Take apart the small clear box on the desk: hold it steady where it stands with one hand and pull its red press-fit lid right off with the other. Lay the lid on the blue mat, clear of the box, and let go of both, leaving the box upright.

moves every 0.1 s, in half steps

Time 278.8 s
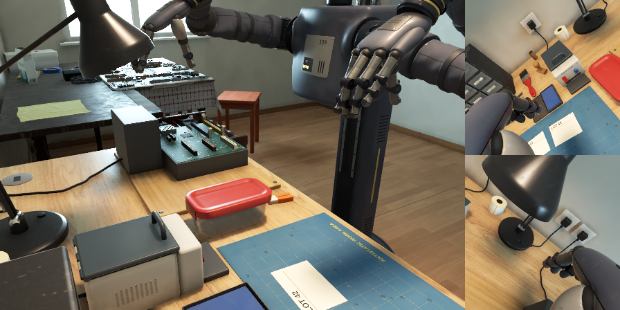C522 R465531455500600500412500453096t515488623i521606624m504606625r487607622l472604602e478511542 L556537393500600500588500547096t515512623i521394624m504394625r487393622l472396602e636542412

hold
Lt500501499i500498499
Lt500508497i500491496m500495498r500498499
Lt499515492i500484491m500490494r500492495l499495497
Lt501520487i500478485m500481487r500485490l499489492
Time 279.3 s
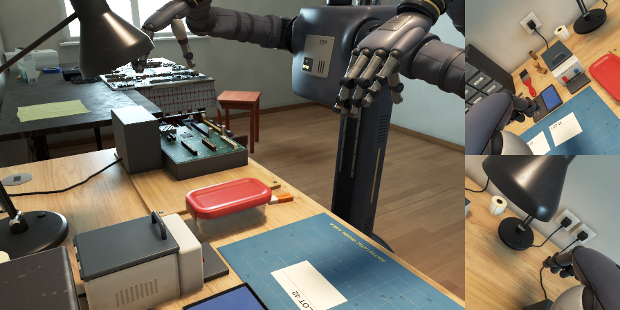C522 R465531455500600500412500453096t515488623i521606624m504606625r487607622l472604602e478511542 L556537393500600500588500547096t515519620i521389622m504389623r487391620l472395602e636542412

Lt502518486m500481486r500482488l498482484
Lt499510491i500489489r500488491l499486487
Lt499505495m500493494r500492494
Lt499501497r500494495l499496495
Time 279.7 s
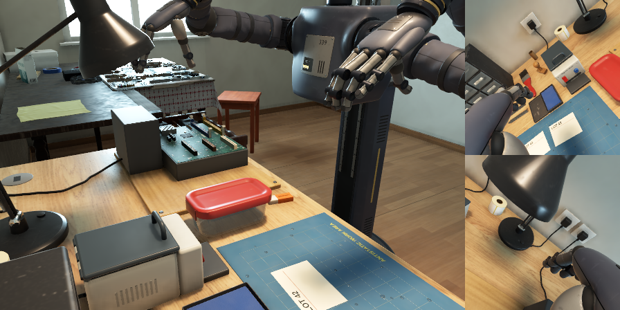C522 R465531455500600500412500453096t515488623i521606624m504606625r487607622l472604602e478511542 L556537393500600500588500547096t515536608i521371608m504371610r487374608l470378587e636542412

Lt500499500i500501501m500501501r500498498l500499499
R510504496501492506500 L495504505501510504500t500495505i500506505m500505505r500505504l502505505
R523512492502480514500 L487510510501524508500t500491508r500505504
R535520488505472519500 L482516513500532512500t500496504i500506505m500506504r500505504l501504505
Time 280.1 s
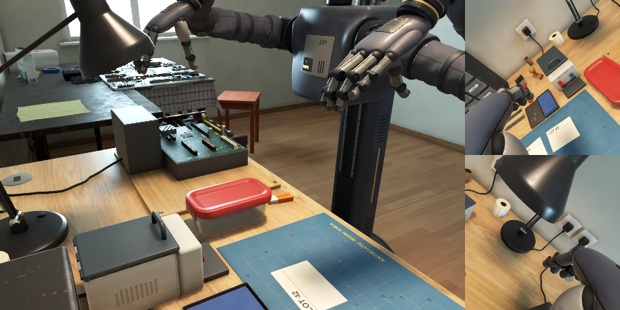C522 R466531454497600501414497449096t515488623i521606624m504606625r487607622l472604602e478511542 L555538394498600501591502542096t515533610i521374610m504373612r487374608l471380589e636544412

R542524485506470521500 L476520516500534512500t500497502i500505504m500506504r500504503
R550530484505472519500 L471522519500534512500i500504503l500501501
R556534481505472519500 L465524520500534512500t500498501
R560536480503470520500 L461528523498534511500t500498502r500501501
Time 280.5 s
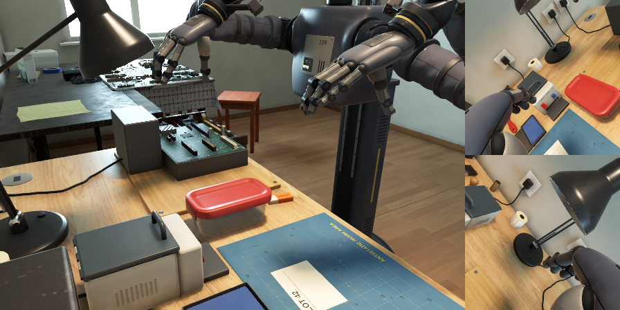C522 R475537451481598502429487431096t515488623i521606624m504606625r487607622l472604602e478514541 L548543398489599502598510516096t515529613i521380615m504379616r487379612l472384593e635550413

R562536480503470520500e508500487 L457530523498534511500t500499500i500502501m500501500
R562538482505472519500e511478490 L455530522497534509500t500492504i500507503m500504501
R562538482505472519500e514470488 L455530520497534507500t500499500i500501501m500501501
R562540484505470519500e515488481 L453530520497534507500t500501500i500498499m500499500
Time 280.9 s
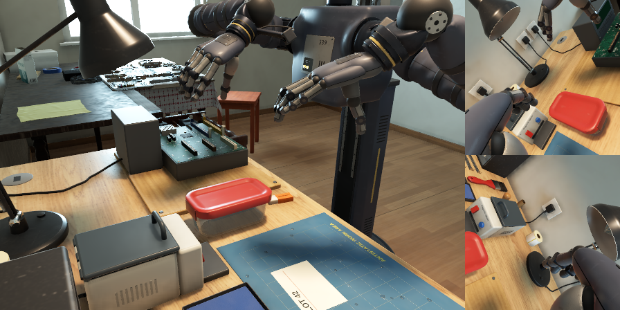C522 R489546446465594500449480417096t515488623i521606624m504606625r487607622l472604602e481511538 L539549403484599504598517490096t515524616i521384617m504382617r487379613l472384594e633549412

R560542484503470520500e514506477 L450530518495534505500
R560542484503472520500e516508475 L452530516494534503500e473478482
R558542484505472519500e518516473 L452530514496534503500e446508483
R558544482506470521500e516538473 L449530512498534500500
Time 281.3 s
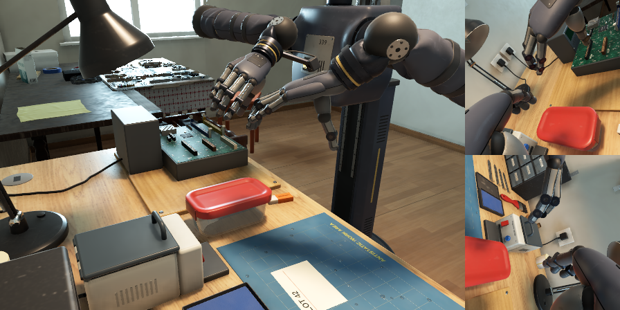C522 R502554442451587493472477407096t515488623i521606624m504606625r487607622l472604602e484513533 L528556407482598505591518464096t515526615i521380615m504380617r487379613l472384594e626545408

R558546482505470519500e512560476 L449532512498534498500
R556546485505472519500e516570475 L447532513495534497500
R554546485503472520500e519572479 L449530512495534497500
R552550485503470520500e518572485 L451530512497534494500
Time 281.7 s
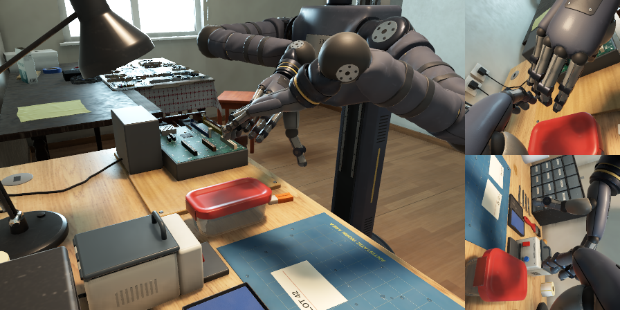C522 R514564438441579485497479402096t515488623i521606624m504606625r487607622l472604602e488527527 L516563410486599507579516440096t515526615i521380615m504380617r487379613l472384593e607554407

R550552484504470522500e518568489 L451532512497534492500
R546556482506470521500e523570490 L453534512499534492500
R540556483505470519500e520566497 L457532511498534490500
R530554487503472520500e515560504 L465530510498530490500
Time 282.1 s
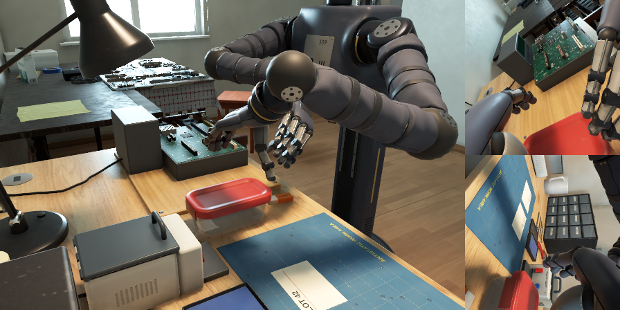C522 R526577433433568471526485405096t515488623i521606624m504606625r487607622l472604602e492542525 L505572413495599509558510419096t515526615i521380615m504380617r487379613l472384593e587556409

R520550489503472520500e510550509 L471528511500526490500
R512542488505470519500e502540514 L477526510500518488500
R507536491505470519500e497532517 L484522511500508488500
R501524496502478514500e496520513 L491514508501500492500
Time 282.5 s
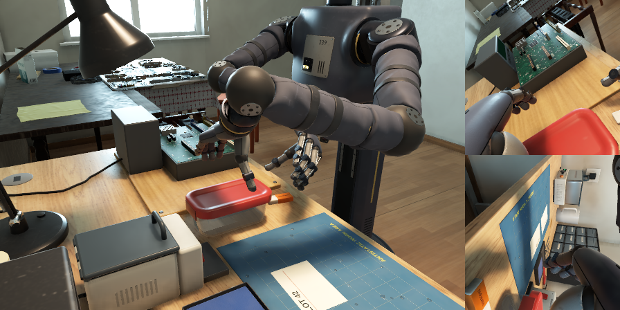C522 R529587430431559458548494412096t515488623i521606624m504606625r487607622l472604602e494552527 L500577415505599509546506412096t515526615i521380615m504380617r487379613l472384593e576556411

R500510498e497508507 L498506502499498496500
R500502500500498502500
hold
hold
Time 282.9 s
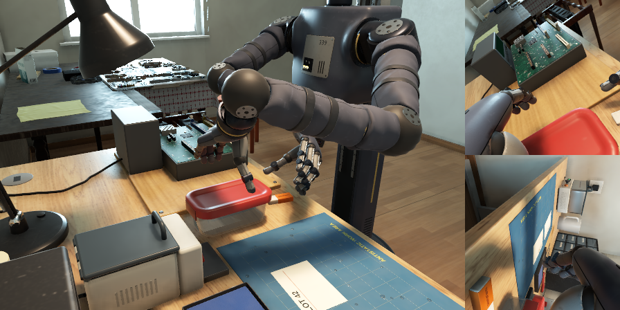C522 R529588429431557455552496415096t515488623i521606624m504606625r487607622l472604602e493553528 L500578415507599509547505412096t515526615i521380615m504380617r487379613l472384593e575556412

R491510495e503514506
R478524487e506534513
R465536482e509548519
R453540475e514554522
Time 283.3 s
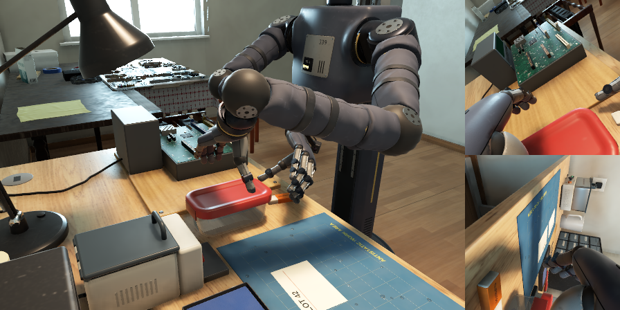C522 R524593427431557456552496415096t515488623i521606624m504606625r487607622l472604602e495559531 L500578415507599509547505412096t515526615i521380615m504380617r487379613l472384593e575556412

R449536474e515550520
R449526476e508528511
R458516479e500504502
R466508481
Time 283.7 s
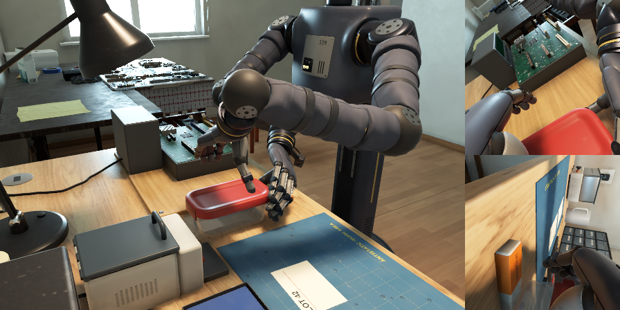C522 R513599421431557456552496414096t515488623i521606624m504606625r487607622l472604602e496565533 L500578415507599509547505412096t515526615i521380615m504380617r487379613l472384593e575556412

R480502489
hold
hold
Rt500501500i500499500m500499500r500499500
R498500498t500505501i500495501m500495500r500495500l500497502
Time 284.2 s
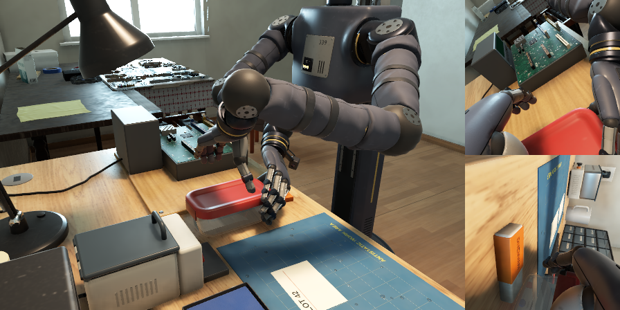C522 R511599420431557456552496415096t515488623i521605624m504606625r487607622l472604602e496565533 L500578415507599509547505412096t515526615i521380615m504380617r487379613l472384593e575556412

R495500497t500504501i500494501
Rt500508501i500492501m500495500r500495500l500497502
Rt500507500m500495500r500495500l500496502
Rt500506500i500495500m500495500r500495500
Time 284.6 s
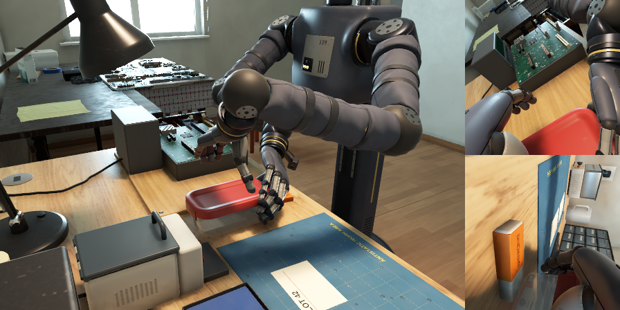C522 R510600419431557456552496415087t515496624i521596626m504600625r488600622l472601604e496564533 L500578415507599509547505412096t515526615i521380615m504380617r487379613l472384593e575556412

Rt500505500i500496500m500495500r500495500l500497502
Rt500501500i500496500m500495500r500495500l500502499
Ri500496500m500495500r500495500 Le505488493
Ri500496500m500495500r500501500 Le512474486
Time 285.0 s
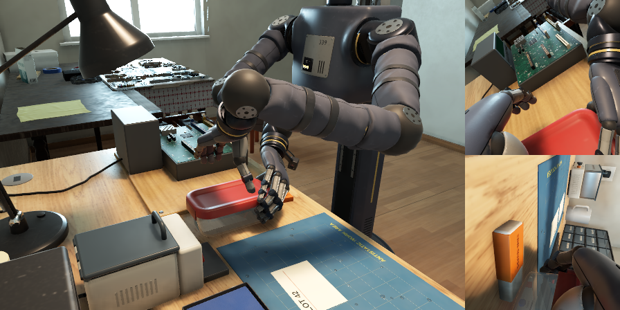C522 R510599419431557456552496415080t516498624i521592626m504594625r488595621l472599605e496564533 L500578415507599509547505412096t515526615i521380615m504380617r487379613l472384593e576555411

Ri500496500m500495500r500501500 Le515468483
Ri500496500m500495500 Le514466484
Ri500496500m500495500 Le514466486
Ri500496500m500495500 Le512464486
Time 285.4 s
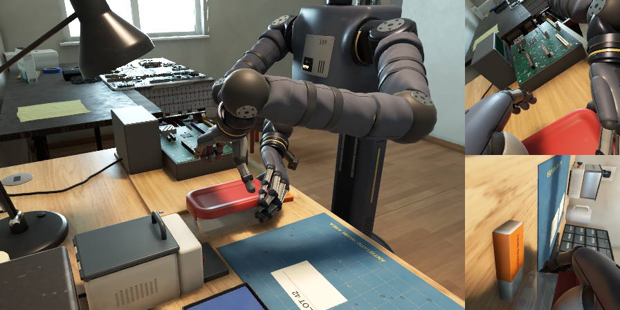C522 R510599419431557456552496415075t516498624i521587626m504589625r488597621l472600605e496564533 L500578415507599509547505412096t515526615i521380615m504380617r487379613l472384593e579547408

Ri500496500m500495500 Le510466488
Rt500518501i500493500m500497500r500498500l500499501 Le507470491
Rt502541497i500483499m500492499r500495501l500498501
Rt504560487i499473495m500486497r500492501l500497501
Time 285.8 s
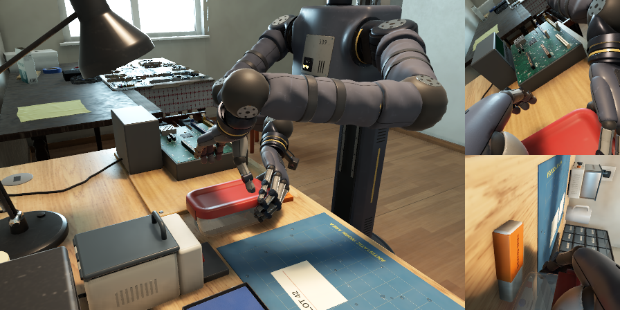C522 R510599419431557456552496415072t516499624i521585626m504586626r488596621l472599605e496564533 L500578415507599509547505412096t515526615i521380615m504380617r487379613l472384593e580541406

Rt504559487i499471495m500484497r500492501l500498501
Rt503558485i499469494m500482496l501499500
R500500500l501501500
Rr500506500l500505498
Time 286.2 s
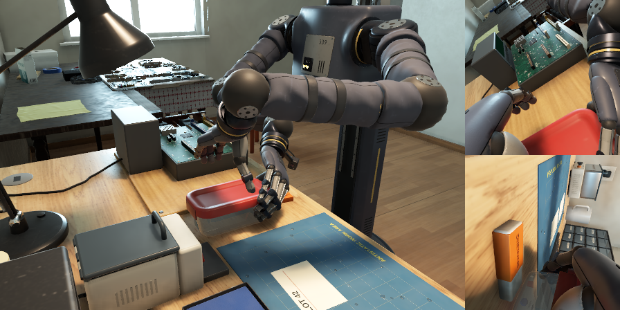C522 R510599419431557456552496415069t516502625i520585626m503587625r487595622l472600605e496564533 L500578415507599509547505412096t515526615i521380615m504380617r487379613l472384593e580541406

Rr499516497l496511493
Rr498522494l496506496
Rt503556486i500471496r497522492l495506496
Rr497521490l496506496
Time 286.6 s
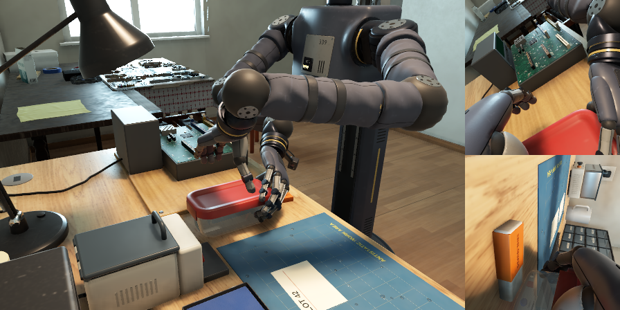C522 R510599419431557456552496415069t516503625i520587625m503588625r485619616l468605602e496564533 L500578415507599509547505412096t515526615i521380615m504380617r487379613l472384593e580541406

Rr498518490
Rm501480496r499514491l497506495
Ri500470495r499510493l498506495
Rr499507495l498506495
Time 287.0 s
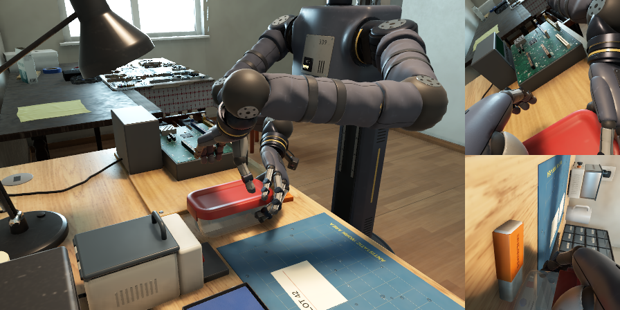C522 R510600419431557456552496415069t515504625i521587626m504589625r483637605l465612597e496564533 L500578415507599509547505412096t515526615i521380615m504380617r487379613l472384593e580541406

hold
hold
Rr500503498l499506494
Rr500502498l499505494
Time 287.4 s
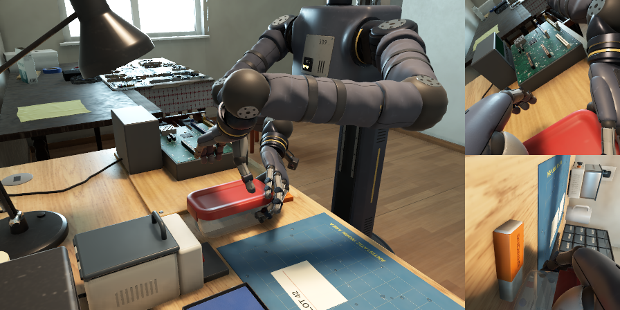C522 R510600419431557456552496415069t515504625i521587625m504589625r483640602l463617593e496564533 L500578415507599509547505412096t515526615i521380615m504380617r487379613l472384593e580541406

Rl499505494
Rl498505494
Ri499469495
Rt504554486m500478496l498504494
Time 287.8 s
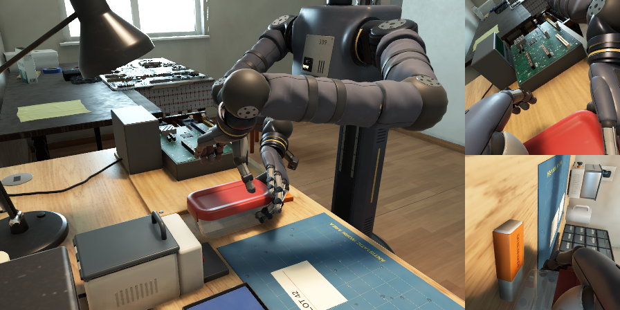C522 R510599419431557456552496415069t515505625i521588625m504590625r483641601l462623586e496564533 L500578415507599509547505412096t515526615i521380615m504380617r487379613l472384593e580541406

Rl500501498
hold
hold
Ri499476498l499503496 L504516501t500495503i500505504m500505504r500505504l500505504e508502499
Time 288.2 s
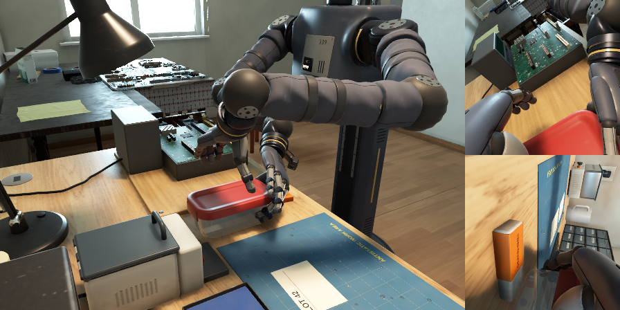C522 R510599419431557456552496415069t516505625i521589625m504590625r483642601l463622587e496564533 L500579415507599509547505412096t515526615i521380615m504380617r487379613l472384594e580541406

L510532500e514506498
L514542502i500505504r500505504l500505504e518512499
L517546503t500497501i500507504m500506503r500506504l500507505
Ri500475497 L515544506i500507504m500506503r500506503l500508505
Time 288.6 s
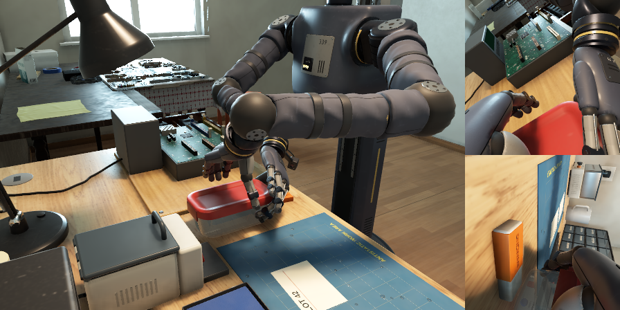C522 R510599419431557456552496415069t516506625i520589625m504590625r483642601l462624584e496564533 L504588415507599509547505412096t515521618i521388621m504387621r488386618l472394601e584544406

Rt503553486 L511538506t500498501i500508504m500505503r500507503
R500504500500502498500 L509530505t500498502i500507503m500504503r500507503
R500508500 L506524501t500497502i500506502m500505502r500505502l499497498
R498510500502500498500 L504516499t500495503i501500500m500505501r500504501
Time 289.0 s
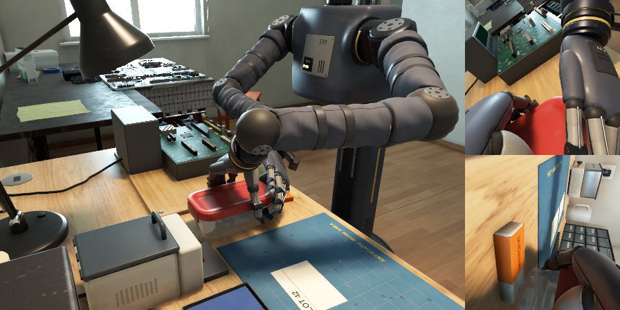C522 R510600419431558456551496414069t514507625i521590625m504591625r483642601l462624584e497565533 L505594417506599509547505412096t515518620i521393623m504393625r488394622l472396602e586546406

R498514500 Lt500494503i500499500m500506501r500506500
R498516500502500498500 Lt500497502l500498499
R498520500 Lt501500500m500506501r500505500l500498499
R496522501501500496500 Lt501499500m500505500r500505500
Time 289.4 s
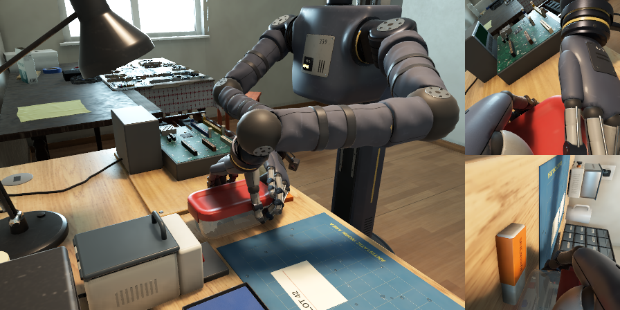C522 R510600419431558456551496414069t512506625i519590625m503591625r483642601l462624584e497565533 L505594416506599509547505412096t514519620i521388622m504398626r488400621l472393601e586547406

R496522501503500495500 Lr500505500
R496524501 Lm500504499r500501500
Lm500505500
Lm500505500
